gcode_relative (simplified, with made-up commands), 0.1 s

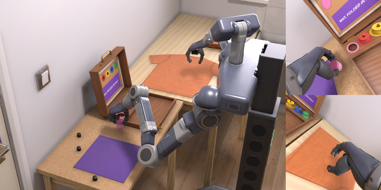R 337 -487 913, 0 0 -100, 100 0 0, 40, tips 15 19 124, 24 74 125, 6 75 125, -10 40 66, -22 39 60. L 532 105 829, -1 0 -100, -100 0 1, 29, tips 15 -24 124, 24 -67 125, 6 -69 125, -10 -40 63, -21 -39 57. Base. Camera -210 1527 2030, 33 -77 -55, -92 -40 0

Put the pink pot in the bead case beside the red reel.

T1 G91 G1 X0.0 Y0.0 Z0.0 A0.0 B0.0 C0.0 S40.4
T2 G91 G1 X8.8 Y-19.3 Z2.0 A0.0 B0.0 C0.0 S14.5
T2 M100 (little) 0.0 -1.0 -0.7
